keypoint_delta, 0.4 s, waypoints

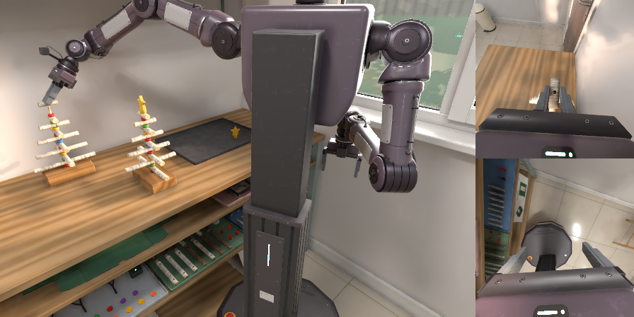R 386 582 997, 0 100 0, 90 0 -44, 110. L -679 303 1033, -49 74 -46, -68 0 73, 19. Base. Camera 611, -1 47 88, 100 1 0

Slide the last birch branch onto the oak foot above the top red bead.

R499500500 L499524500513500488487500515 B500500500
